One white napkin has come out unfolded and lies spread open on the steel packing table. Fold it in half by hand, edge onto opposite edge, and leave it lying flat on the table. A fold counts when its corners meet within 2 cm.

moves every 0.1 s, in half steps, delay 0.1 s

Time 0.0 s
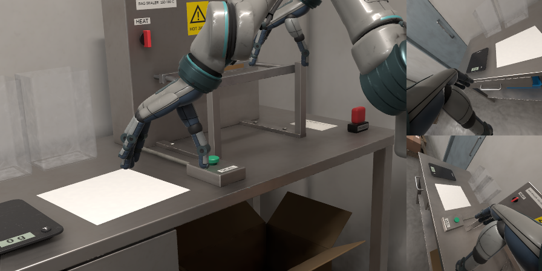C514 R538536551499600500403500525093t515490622i521603619m504605623r487605619l472601598e645469569 L481557455499600500597501475093t515510622i521397619m504395623r487394619l472398598e551476507

hold
Lm500501500
Li498500500m500515501r500508502l500502501
Li496500500m500539494r500536501l501519507
Li495500500m501558477r501558485l504543503
Lm502552466r503562465l508561482
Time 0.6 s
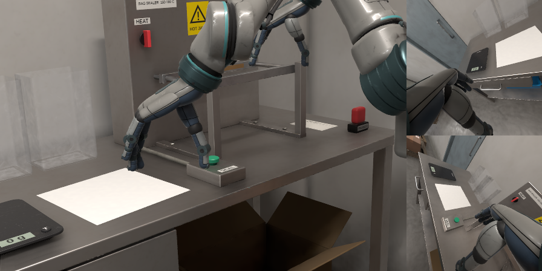C514 R538536551499600500403500525093t515490622i521603619m504605623r487605619l472601598e645469569 L481557455499600500597501475086t515510622i519397619m504421622r487416622l472409603e551476507

Lm502531470r504540462l509549468
Li499500500r503517471l506527473
Lm501503493l503508484
Ll502501497
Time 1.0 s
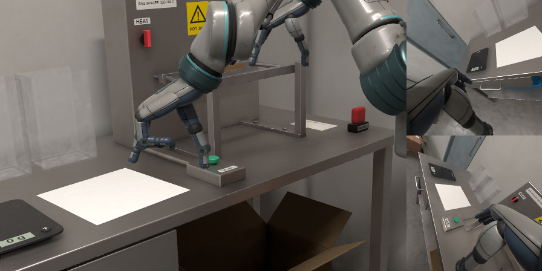C514 R538536551499600500403500525093t515490622i521603619m504605623r487605619l472601598e645469569 L481557455499600500597501475065t515510622i516397619m506463589r491468583l480466576e551476507

Rm500499500 Ll502501497
Ri498500500m500485501r500493502l500498501 Lr500501498
Ri496500500m500461494r500464501l501481507
Ri495500500m501442477r501442485l504457503 Ll501500498
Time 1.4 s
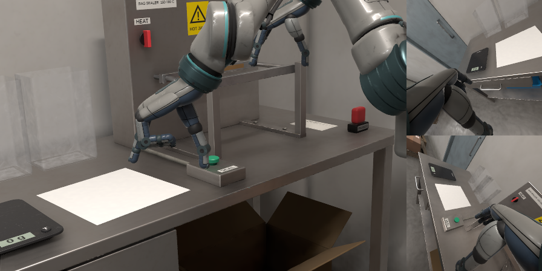C514 R538536551500600500403500525093t515490622i520603619m504597624r487602621l472600599e645469569 L481557455499600500597501475065t515510622i516397619m507463587r491469579l481468573e551476507

Rm502448466r503438464l509439482 Lr500500499
Rm502469470r504460461l509451468
Ri499500500r503483471l507473470
Rm501497493r501497489l503492483
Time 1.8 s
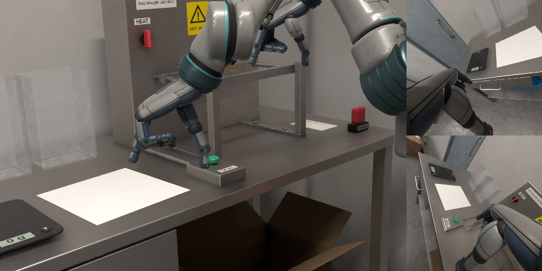C514 R538536551499600500403500525066t515490622i516603619m506538591r491534587l480536582e645469569 L481557455499600500597501475065t515510622i516397619m507463587r492469578l481468571e551476507

Rr500499495
R500506500r500499497 L500506500
R500518500l501500499e500518500 L500518500e500518500
R500534500l501500499e500536500 L500534500e502536501
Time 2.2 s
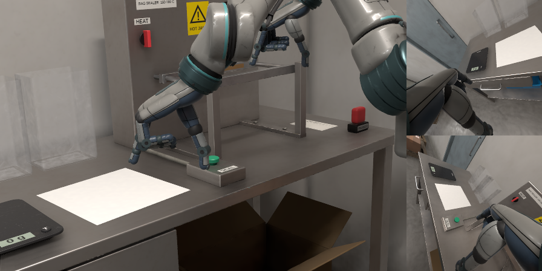C514 R538537551499600500403500525065t515490622i516603619m506537587r491532579l481532572e645469569 L481558455499600500597501475065t515510622i516397619m507463587r492469578l481468571e551476507

R500546500e500544500 L500544500e500544500
R500552500e497542501 L500552500e496544499
R500548500e497542501 L500550500e496542499
R498538499e500540500 L497540501e500540500
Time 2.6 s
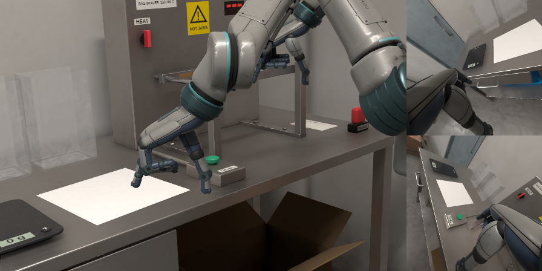C514 R538547551500600500403500525065t515490622i516603619m506537587r491531579l482532571e645478569 L481569455499600500597501475065t515510622i516397619m507463587r492469578l481468571e550485507

R500538500e500540500 L499536502e502540501
R500536500e502540501 L500534500e504540501
R500524500e503536499 L500524500e506536502
R500508500 L500510500
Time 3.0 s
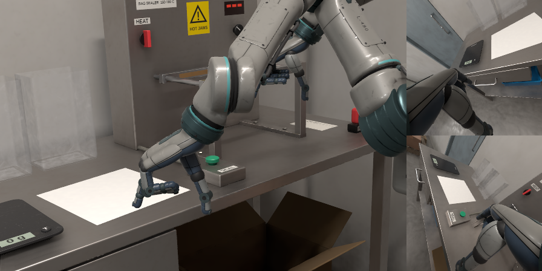C514 R538555551500600499403500525065t515490622i516603619m506537587r491531579l482532571e645487569 L481577455499600500597501475065t515510622i516397619m507463587r492469578l481468571e550494507

hold
hold
hold
hold
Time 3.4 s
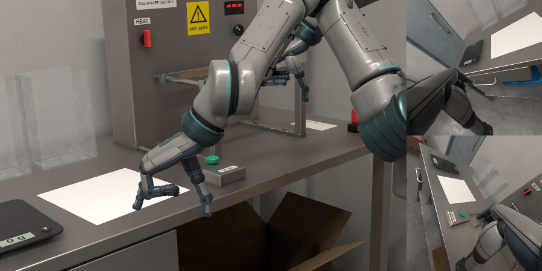C514 R538555551499600500403500525065t515490622i516603619m506537587r491531579l482532571e645489569 L481577455499600500597501475065t515510622i516397619m507463587r492469578l481468571e551496507

R481508493495504502500t500509500i500493502 L486502516500504500500t500491500i500507502
R459516485487510506500t500512500i499489503 L470502536500510500500t500488500i499511503
R435526479481514510500t500512500 L451506555499516497500t500488500
R417532477478518514500t500511500i500491502 L437508569499520497500t500489500i500508502
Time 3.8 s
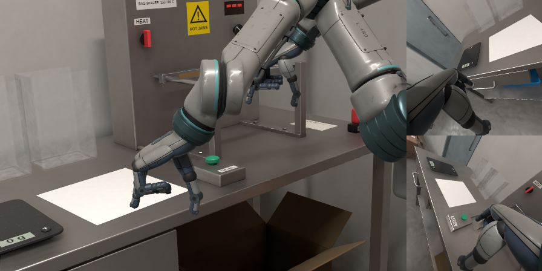C514 R532558549496600493405498530052t515499622i515595621m506537587r491531579l482532571e641490568 L476577460500600500595501470052t515501622i515405621m507463587r492469578l481468571e550497508

R410536479476522515500t500512500i500489502e426520480 L433508576500522500500t500488500i500511502
R407538480473522516500t500510500i500489501e425524478 L432508578500522500500t500490500i500511501
R409538487473520516500t500507500i500490501 L435508577500522500500t500493500i500511501
R409538493475522517500t500505500 L435508577500522500500t500495500i500506500
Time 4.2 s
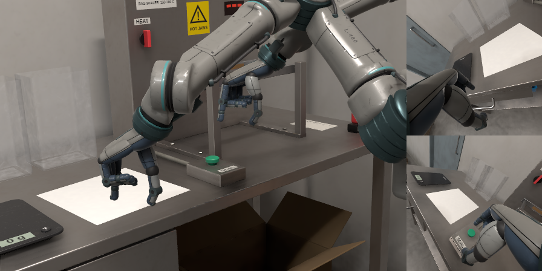C514 R512566543484596476410496544033t515512622i515583623m506537587r491531579l482532571e625495565 L462579477501600499589499455033t515488622i515417623m507463587r492469578l481468571e546502511

R406542501475522517500t500504500i500497500 L432510578500522500500t500496500
R407544505473522516500i500490500m500499498r500500498l501500499 L433512576500522500500i501511499m500501498r500500499l501500499
R409546510473522516500t500497500i499500500m500499500r500500499l501500500 L435514575498522499500t500502500i500501500m499500500r499500500l501500500
R413546518475522517500t500500499i500501500 L435516575498522499500t500500499i500502500
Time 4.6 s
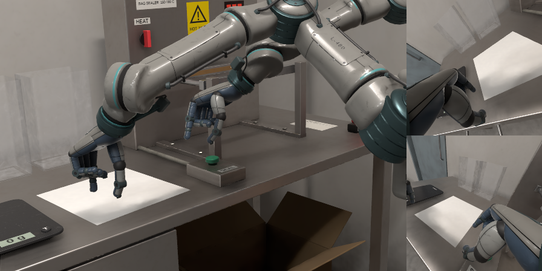C514 R491575543469587461419498559024t515516622i515575623m507536586r491531578l482532570e609505563 L447581495502600499580498440024t515484622i516426623m507464586r492469578l482468571e538508512

R415546525475522517500t500501500m500500501l500500501 L435520575500522500500t500499500i499495501m500500501
R418548528476520515500e447594507 L437524571500520500500
R427548532483514511500e457600508 L444528563500514500500t500499500
R444542533491510507500e464590500 L454528552502508501500
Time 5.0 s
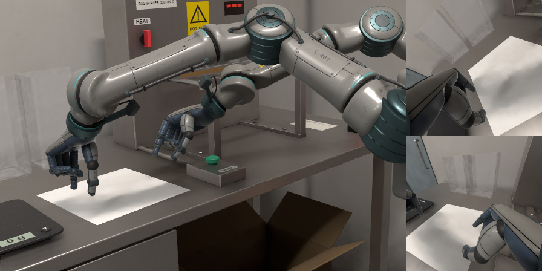C514 R473585547455576452428502570026t515516622i515578623m507536587r491531578l482532570e597523563 L433586511503600497569496428026t515484622i515422623m506464587r491469578l481468571e528517511

R461530526 L468526535
R475522523499502502500 L480522521
R486514514 L490512509
L497504503499500502500
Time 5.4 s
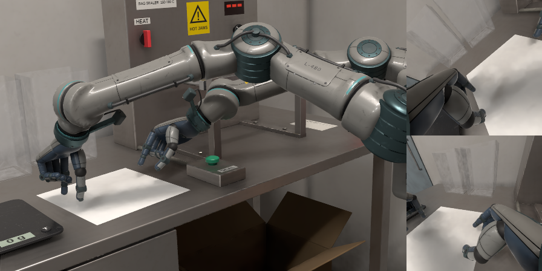C514 R465591553452573451430503572026t515516622i515578623m507536587r491531578l482532570e591539562 L427591518503600498568497426026t515483622i515422623m506464587r491469578l481468571e522525510

hold
hold
hold
hold
hold
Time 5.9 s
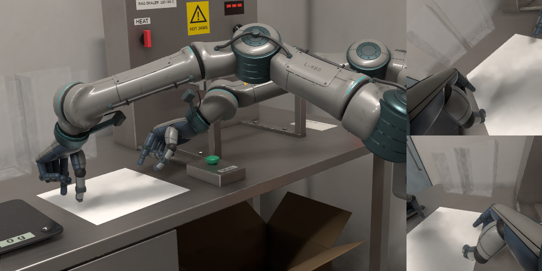C514 R465592553452573452431502572026t515516622i515578623m507536587r491531578l482532570e591541562 L427591518502600498568497426026t515483622i515422623m506464587r491469578l481468571e522525510

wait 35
R500502500 L500502500
R502518501 L501514504
R504536501 L503528510
R502536501 L503528510
R500524500 L501520504
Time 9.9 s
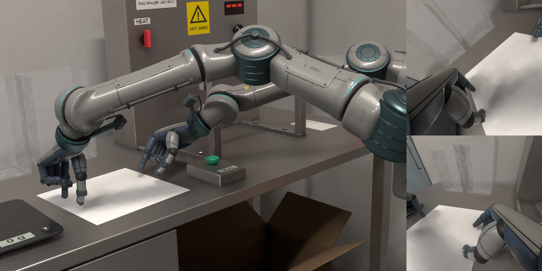C514 R465595553452573452431502572026t515516622i515578623m507536587r491531578l482532570e590542562 L427594519502600498568497426026t515483622i515422623m506464587r491469578l481468571e522527511

R500512500 L500512500
R500508500
R498510499t500503499i500501500
R498510499t500508499i500496500m500499497r500499497l501500498 Li501500499
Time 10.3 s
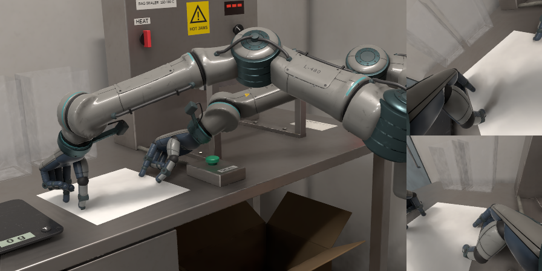C514 R465598553452573452431502572025t516517622i516578623m507536587r491531578l482532570e590544562 L428596520501600498568498426026t515483622i515422623m506464587r491469578l481468571e522528511

Rt500510498i500494500m500498496r500499496l502499496 L498510499i501500499
Rm500498496r500499496
Rt499504499m500498496r500499496l502500496
Ri499492499m500498496r500499496l502500496 Li501500499
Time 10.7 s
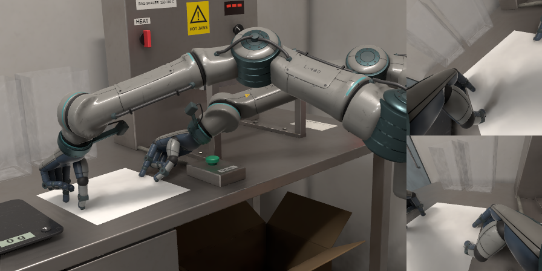C514 R465599554451573452431501572015t516525621i516576623m507534584r491531575l483531567e590544562 L427596520501600498568498426026t515483622i515421623m506464587r491469578l481468571e522528511

Rt499490502i498504500m500502504r500501503l500501502 Li501500500
Rt499489502i498505499m500501503r500501503l500500504
Ri498506499
Rt498493501i498506499m500501502r500501502l500501502
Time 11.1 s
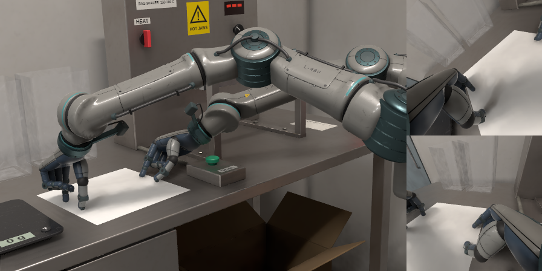C514 R465599553451573452431501572019t516521622i516575623m507535584r492531576l483531567e590544562 L427596520501600498568498427026t515483622i515421622m506464587r491469578l481468571e522528511

Rt498495500r500500501l499501502 Li500501501
Ri498505499
Rt497496500m500501501l500501502 Li500501501
Rt498501500i499497500 Lt500497500i500506500
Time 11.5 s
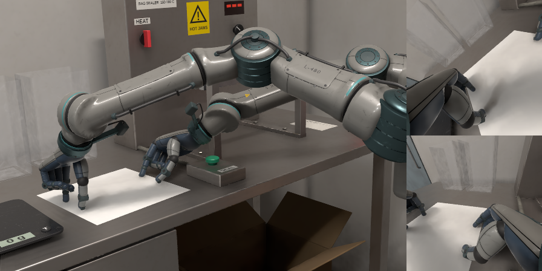C514 R465599553452573452430501572026t516516622i515578623m507535586r492531578l482532569e590544562 L428596520501600498568498427026t515483622i515421623m506464587r491469578l481468571e522528511

Rt499503500i500494501 Lt500496500i500504500
Rl500500501 Li500501500
Rt499504500 Li501504500
Ri500490499 Lt500497500i501508500
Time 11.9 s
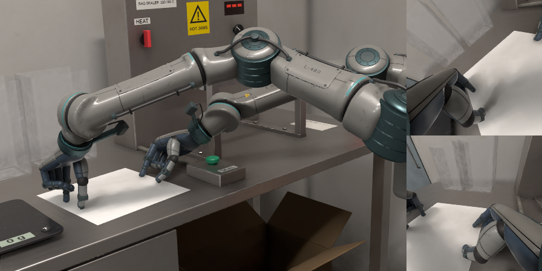C514 R465599553452573452431501572025t516517622i516576623m507536587r492531578l482532570e590544562 L427596520501600498568498426022t515480622i515423623m506464587r491469578l481468571e522528511

Ri500489499
Rt498503500 Lt500497500i500509500
Rt498504500i499496500 Lt500497500i501509499
R499508497t498505500i499498500 Lt500497500i501509499
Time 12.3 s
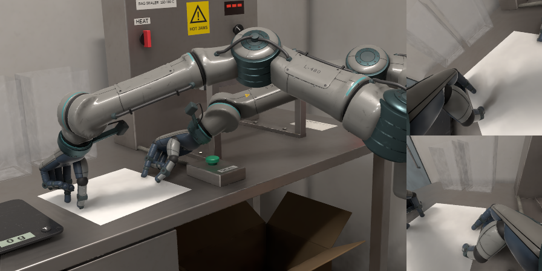C514 R465599553452573452431501572019t517518622i516568623m507536587r492531578l482532570e590544562 L427596520501600498568498426017t515478622i515428623m506464587r491469578l481468571e522528511

Rt498505500i499498500 Lt500496500
Rt498506499i500496499 Lt499496500i500503500
Rt498506499i500494499 Lt500496500
Rt498506500i500496500 L501510498t500496500i500502500
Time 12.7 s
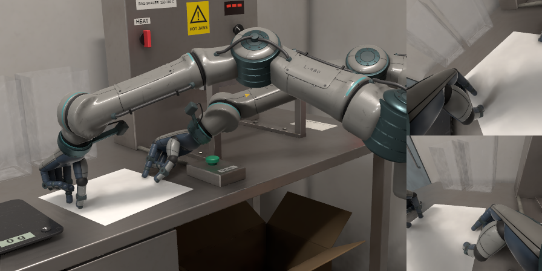C514 R465599553452573452431502572014t517522622i516566623m507536587r492531578l482532570e590544562 L427596520501600498568498426010t515474622i515434623m506464587r491469578l481468571e522528511

Ri499500500 L499510497500500500500t500496500i501504499
R498510499t498504500i499500500 Lt500495500i501505499
Rt498505500i500496500
Rt498506499 Lt499495500i499497501
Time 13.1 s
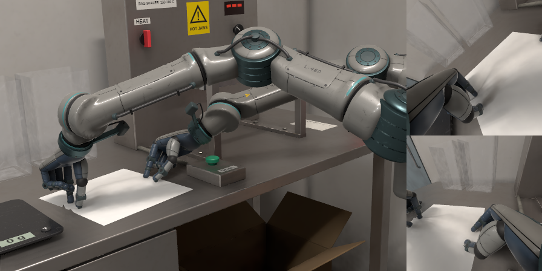C514 R466599553452573452431502572008t517527622i516564622m507536587r492531578l482532570e590544562 L428596520501600499568498426005t515471622i516438622m506464587r491469578l481468571e522527511

Ri501495499 L497512501t499495500
Rt498506499i501495499 Lt500494500i500498501
Rt497505500 L497510501t500494500i500502500
Ri500498500 Lt500493499i501504499
